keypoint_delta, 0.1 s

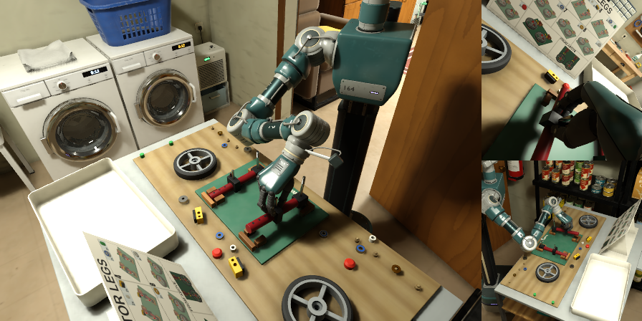R 60 610 540, -8 100 -4, -79 -9 -60, 14, tips 15 31 124, 24 60 126, 6 60 125, -10 43 56, -22 42 51. Base. Camera 703, -3 64 77, 100 5 0

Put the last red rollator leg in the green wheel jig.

R500500501489500490512502507t503527489i497485494m499486493r499500501l500500500 B500500500
